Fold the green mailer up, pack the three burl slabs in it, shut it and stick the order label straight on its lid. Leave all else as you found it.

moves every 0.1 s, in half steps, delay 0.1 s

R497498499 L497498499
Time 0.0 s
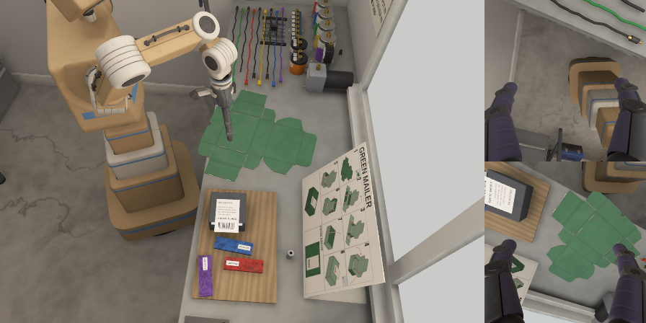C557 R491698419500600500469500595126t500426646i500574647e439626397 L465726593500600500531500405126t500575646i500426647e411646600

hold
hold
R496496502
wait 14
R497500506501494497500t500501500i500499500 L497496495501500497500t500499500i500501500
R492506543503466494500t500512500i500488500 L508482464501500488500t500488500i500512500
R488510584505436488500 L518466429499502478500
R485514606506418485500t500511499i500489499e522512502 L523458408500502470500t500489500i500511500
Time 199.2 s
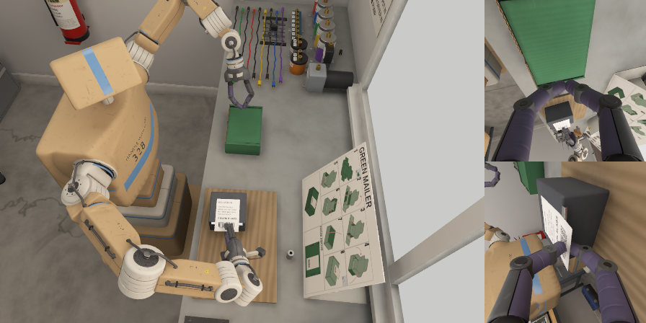C557 R495752352477545586498588453000t500493646i500507646e448694304 L507735466518589457597476491000t500507645i500494646e455665537

R498460501
R497444499t500508496
R497436499
R498430501
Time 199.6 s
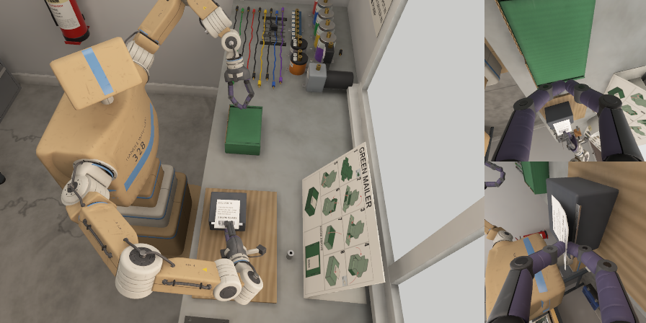C557 R495746352477545586498588453000t500494646i500506646e447691303 L507735466518589457597476491000t500507645i500494646e455665537

R498428505500502500500
R502430521500512500500
R507440537500524500500
R510460552500536500500
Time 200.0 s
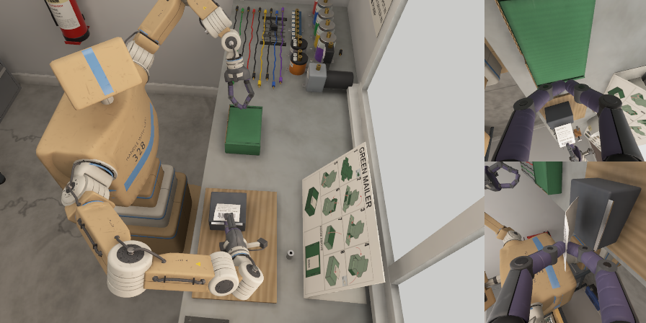C557 R496731354482546587496588453000t500494645i500506646e441684301 L507735466518589457597476491000t500507645i500494646e455665537

R513482561500544500500
R515494565502546499500
R516496567502548499500
R515496565502548499500
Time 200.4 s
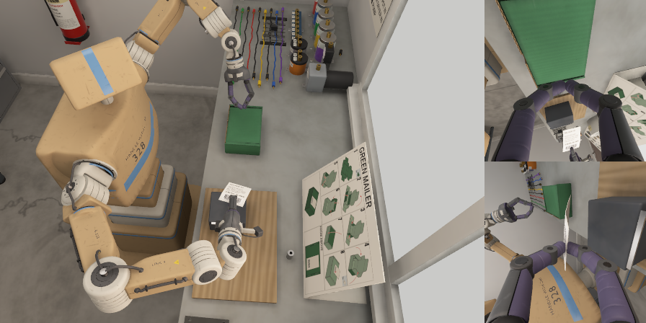C557 R500727367508546589482588456000t500494645i500506646e432691293 L507735466518589457597476491000t500507645i500494646e455665537

R514498568500548500500
R515498569500548500500
R516496571502548499500
R516496571501548497500
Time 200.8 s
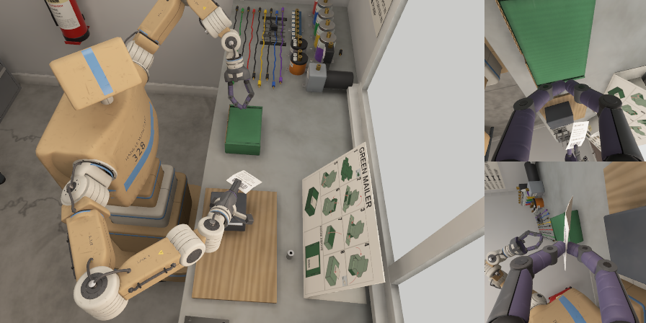C557 R504727380536546581468588464000t500494645i500506646e431693292 L507735466518589457597476491000t500507645i500494646e455665537

R516498571499548498500
R514498572500550500500
R514498572500548500500
R516498571500548500500
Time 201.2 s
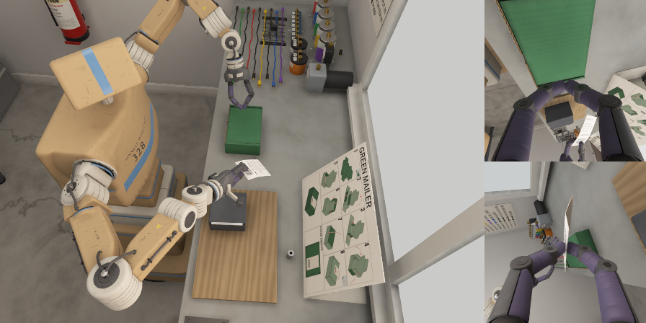C557 R508727392559546567460588475000t500494645i500506646e438689298 L507735466518589458597476491000t500507645i500494646e455665537

R516498571500548500500
R516498571499548498500
R514496568499544498500
R508494544499530498500
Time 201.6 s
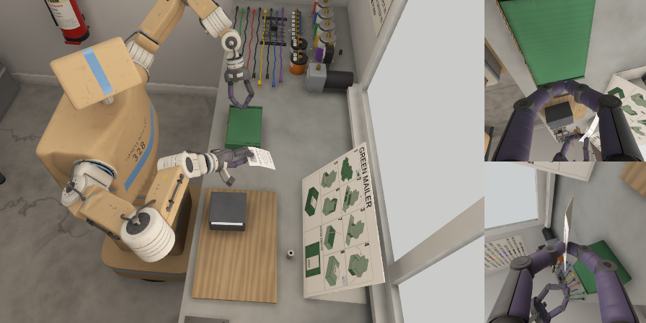C557 R513727407579546541453588492000t500494645i500506646e458669333 L507735466518589458597476491000t500507645i500494646e455665537

hold
hold
hold
hold
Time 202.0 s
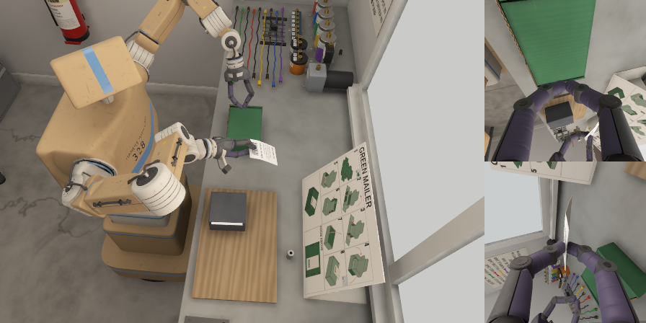C557 R514726411583545534453588496000t500494645i500506646e458666340 L507735466518589457597476491000t500507645i500494646e455664537

R498498501
B499502499
B497509496
B494520492
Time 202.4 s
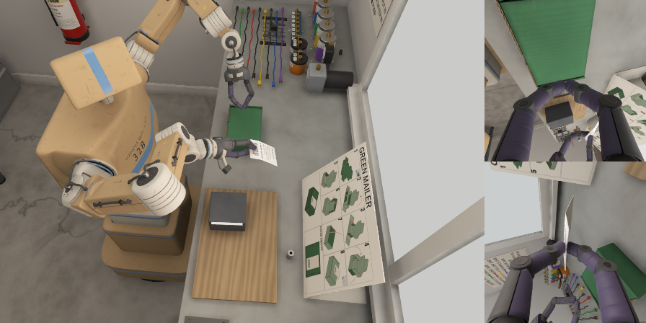C557 R514727411583546533453588496000t500494645i500506646e458666341 L507735466518589457597476491000t500507645i500494646e455665537

B490531489
B487540486
B484547482
Lt500497499 B483553479
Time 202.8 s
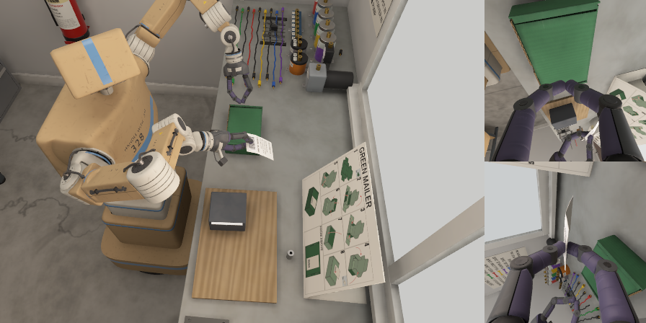C557 R510727421584546530453588497000t500494645i500506646e450666356 L505735476517589457596476488000t500507645i500494646e456665552

B482556479
B481560478
B481559478
B482555479
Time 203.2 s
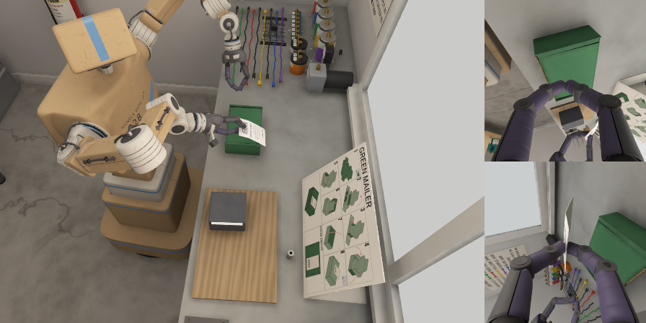C557 R504727438585546525453588500000t500494645i500506646e440666377 L502735494514589456595476482000t500507645i500494646e458665572

Lt500498499 B483550481
B486543484
B488536487
B492526491
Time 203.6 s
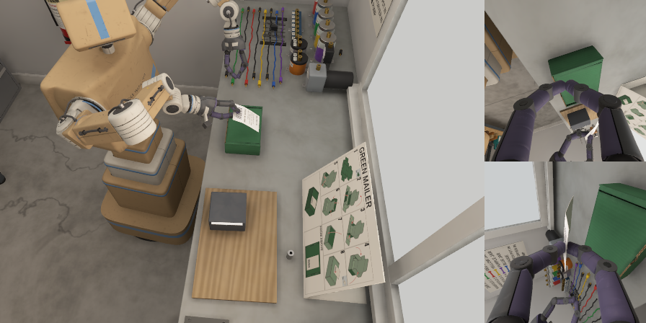C557 R500727453587546520453588503000t500494645i500506646e433667393 L501735509512589455594476477000t500507645i500494646e461664588

B495515495
hold
hold
hold
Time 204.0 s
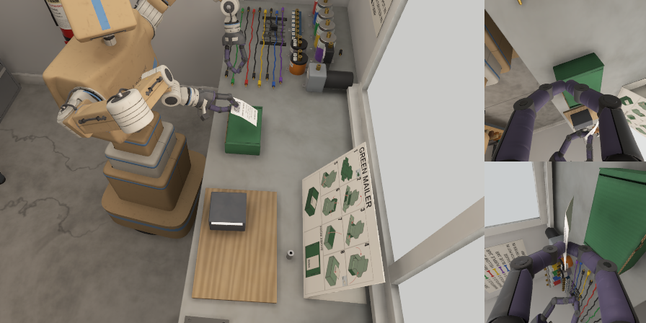C557 R499727457587546519453588503000t500494645i500506646e432667397 L501735513511589455594476476000t500507645i500494646e462664591

hold
hold
hold
hold
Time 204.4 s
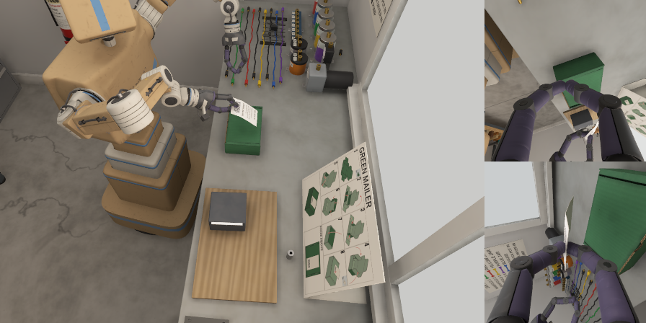C557 R499727457587546519453588503000t500494645i500506646e432666397 L501735513511589455594476476000t500507645i500494646e461665591

R502540499 L511504462500496500500
R507580501 L525512428501494502500
R506584499 L530518409502492504500
R499562498 L529514407501492502500
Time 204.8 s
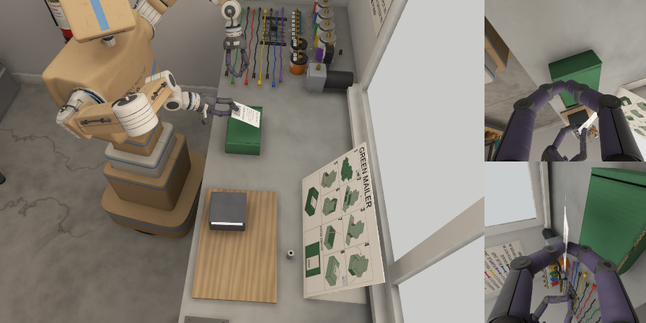C557 R500735458587546519453588503000t500494645i500506646e436672398 L503736506511589455595477478000t500507645i500494646e465664584

R488544502 L528514410498490501500
R483536502 L528514412498490501500
R480532502e510520506 L529516411500492500500
R482530501 L530514409500492500500
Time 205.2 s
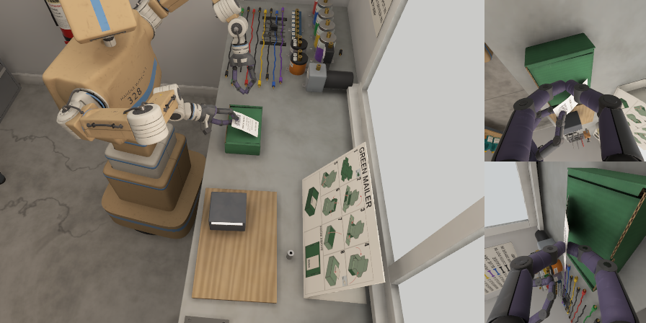C557 R499747458587546519453588503000t500494645i500506646e441682399 L511741485512589457597479484000t500507645i500494646e473667560

R488516502 L528514410498492501500
R492506502 L529514411498490501500
L532514412500490500500
L531512418500492500500
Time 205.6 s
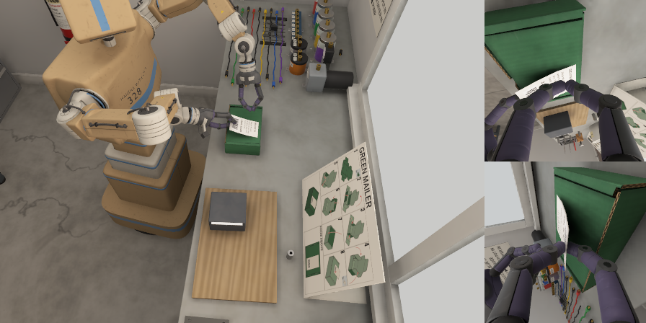C557 R497751458587546519453588503000t500494645i500506646e442683400 L516744469513590458597481489000t500507645i500494646e474672545

L517506448
L505500479499498498500
hold
hold
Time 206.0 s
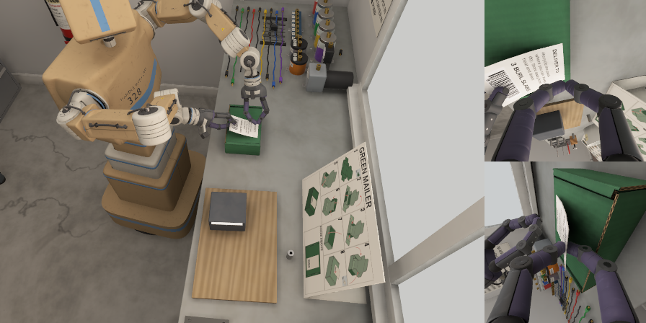C557 R497751457587546519453588503000t500494645i500506646e442683400 L521746456514590459598481492000t500507645i500494646e472678529

hold
Rt500509496i500491496
L497498504
hold
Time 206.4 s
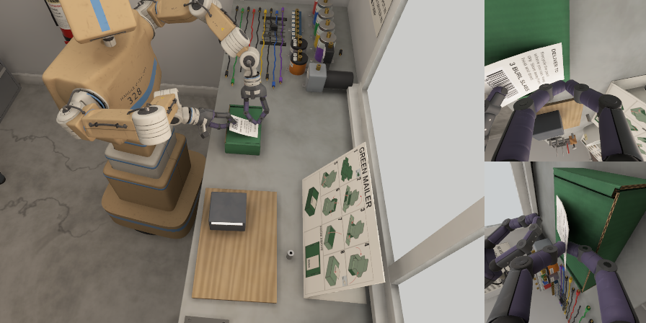C557 R497751457587546519453588503000t500494645i500506646e442683400 L521746457514590458598481492000t500507645i500494646e472678530

hold
L497496504
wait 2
L496514502
L495528503
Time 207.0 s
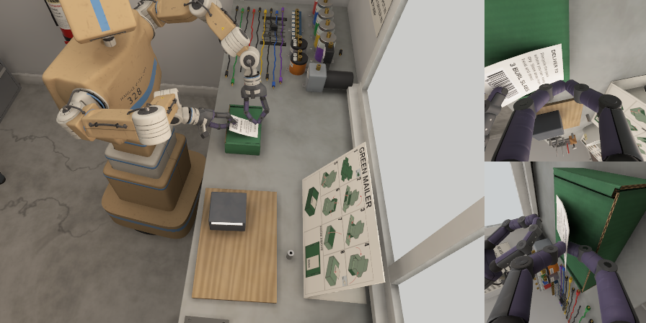C557 R497751457587546519453588503000t500494645i500507646e442683400 L521746457514590458598481492000t500507645i500494646e472677530

L495536503
L496534502
L496530502
Rt500506497i500493497 L496522502
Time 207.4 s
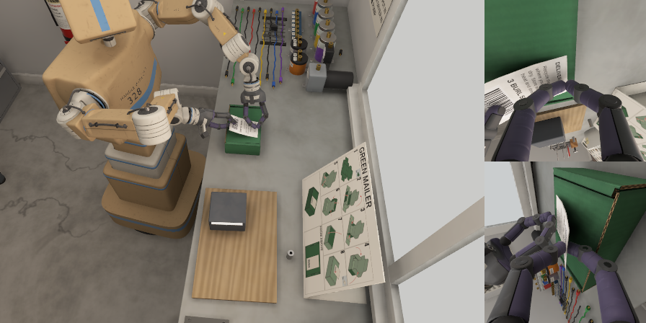C557 R497751457587546519453588503000t500494645i500507646e442683400 L520754457514590458598481492000t500507645i500494646e474682531

Rt500502499i500497499 L496512502
Rt500499500i500501500 L497508504
Rt500496500i500503500 Li500501500
Rt500495500i500505500 Lt500497499
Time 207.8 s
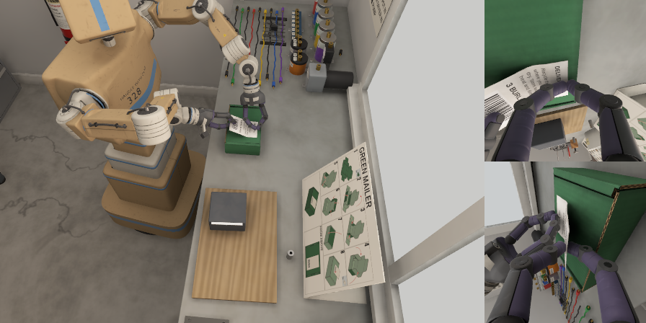C557 R497751458587546519453588503000t500493645i500508646e442683400 L520755457515590458598481492000t500508646i500496645e474682531

Rt500493500i500507500
Ri500507500 Lt500498499
hold
Ri500503500 Li500500501
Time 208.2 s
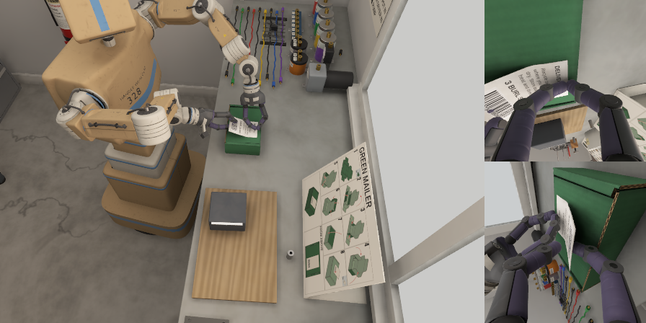C557 R497751457587546519453588503012t500486645i500515647e442683400 L520755457514590458598481492000t500509646i500496644e474682531

Rt500499501
R495496503
R493496504
R490498503i500499500 Lt500498499
